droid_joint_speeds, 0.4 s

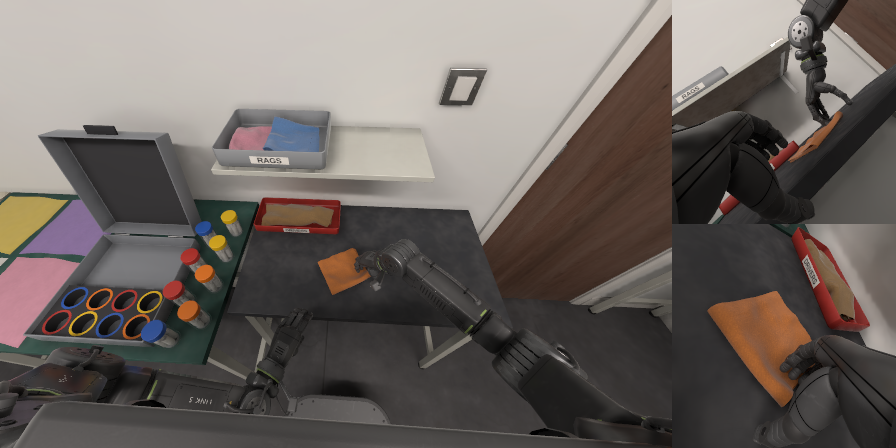R joints 26 24 -51 85 35 -57 -2, 485 -71 20, -9 -9 -99, 72 68 -13, 59, tips 13 3 104, 18 75 105, 3 75 105, -11 76 102, -23 77 91. L joints 20 42 -104 96 -85 -71 129, 325 99 23, 69 -28 -67, -62 25 -74, 59, tips 13 -3 104, 18 -76 105, 3 -75 105, -10 -76 102, -23 -77 91. Torso joints 845. Base. Camera 128 5 709, 63 4 -78, 6 -100 0

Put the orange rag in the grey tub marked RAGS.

[-0.15, 0.02, 0.03, 0.20, -0.22, -0.07, 0.28, 0.25, 0.000, 0.000, 0.000, 0.000, 0.000, 0.000, 0.000, 0.002, 0.000, 0.000, 0.000, 0.000, 0.000, 0.000, 0.000, 0.00, 0.00, 0.00, 0.00, 0.00, 0.00, 0.00, 0.26, 0.000, 0.000, 0.000, 0.000, 0.000, 0.000, 0.000, 0.000, 0.000, 0.000, 0.000, 0.000, 0.000, 0.000, 0.000, 0.000, 0.000, 0.000, 0.000]
